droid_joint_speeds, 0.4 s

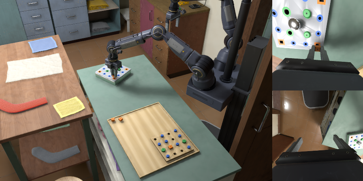R joints -33 32 5 75 -19 86 41, 446 -1 309, 0 0 -100, 0 100 0, 110. L joints 2 62 -59 53 34 72 54, 583 461 76, 0 0 -100, -99 -10 0, 19. Torso joints 562. Base. Camera -536 1451 1157, 52 -57 -64, -74 -67 -1

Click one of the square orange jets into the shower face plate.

[0.00, 0.00, 0.00, 0.00, 0.00, 0.00, 0.00, 0.00, 0.01, 0.02, 0.01, -0.02, 0.01, -0.01, 0.01, 1.00, 0.000, 0.000, 0.000, 0.000]
